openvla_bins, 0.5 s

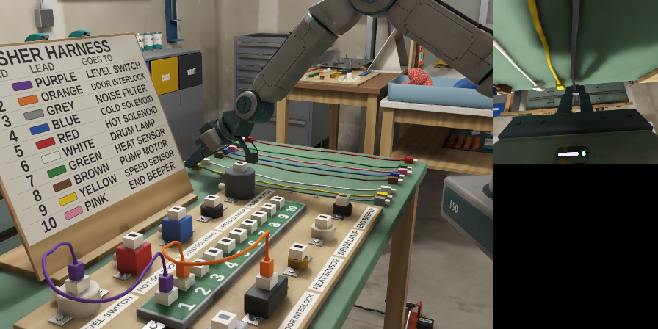R -133 -7 1297, -67 54 50, -43 26 -86, 13. Base. Camera 417, 0 -95 -30

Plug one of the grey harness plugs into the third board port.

139 76 89 104 153 122 0 128 128 128
